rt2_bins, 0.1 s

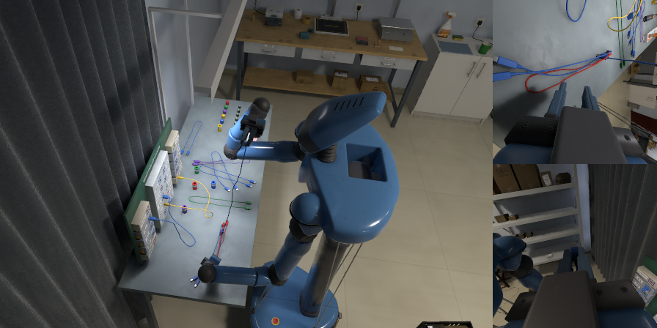R 345 -27 728, 16 98 -9, 99 -16 4, 15. L 448 158 97, 2 -68 -73, -46 -65 60, 32. Base. Camera 240 1045 1686, 6 -70 -71, -99 -14 5

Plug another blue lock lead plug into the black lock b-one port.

0 120 130 131 130 126 137 255 121 125 130 122 148 147 167 128 128 128
